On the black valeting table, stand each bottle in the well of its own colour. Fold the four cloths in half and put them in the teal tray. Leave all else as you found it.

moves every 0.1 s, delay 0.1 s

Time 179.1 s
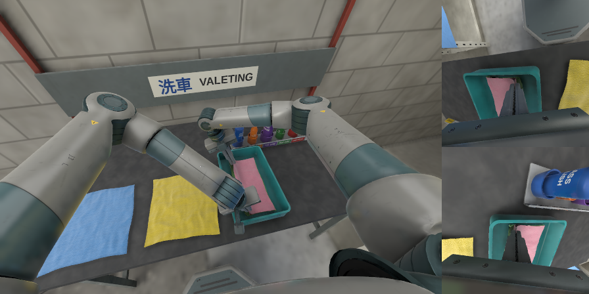C548 R516664369539592494591463520003e567578348 L529664314533592521409537480002e436563325 E488548

L499499499
L499499499500500500500
L499498499
R499496498501500500500 L498496499
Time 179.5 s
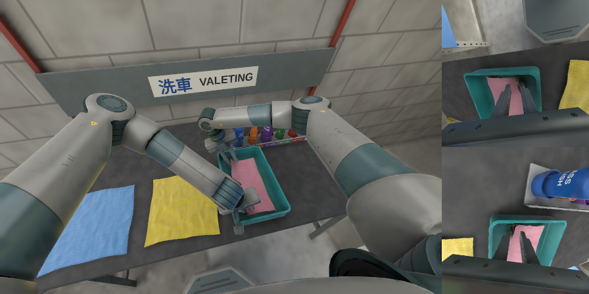C548 R516664370539592494591463520024e567578348 L529664314534592522410538480024e435564325 E488548

R497492498 L497492499
R495486498501500501500 L495486498500499501500e499486501
R493480498500500501500 L493480497500499502500e499477502
R491473497500500502500 L490473497500500503500
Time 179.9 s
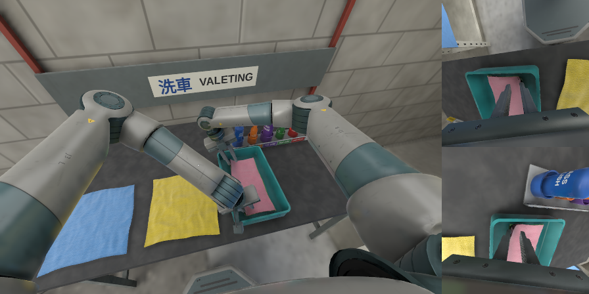C548 R515661369538592495591463520024e567577348 L528661314533592522409537480024e435562325 E488548

R490468496499501504500 L486469497500502504500
R491469496499506506500 L478469495499506505500e489457499
R494472497499512507504 L471472493499512507504
R498479497499517508500 L465479493499517508500
